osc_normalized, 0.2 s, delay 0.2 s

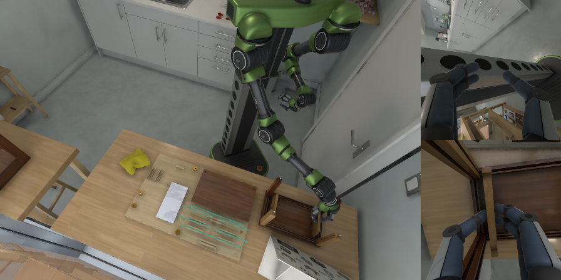R 742 -19 919, 26 -15 -95, -64 -76 -5, 6, tips 0 -12 145, 12 11 146, -12 11 146. L -12 189 952, -84 -21 -50, 42 33 -84, 41, tips 0 30 146, 12 -29 146, -12 -29 147. Base. Camera 787 -696 2038, -50 24 -83, 34 94 6

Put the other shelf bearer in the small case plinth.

[0.015, 0.001, -0.012, -0.013, 0.036, -0.001, 1.00, 0.000, 0.000, 0.000, 0.000, 0.000, 0.000, 0.000, 0.000, 0.000, 0.000, 0.000, 0.000, 0.000, 0.000, 0.000, 0.35, 0.000, 0.000, 0.000, 0.000, 0.000, 0.000, 0.000, 0.000, 0.000, 0.000, 0.000, 0.000]
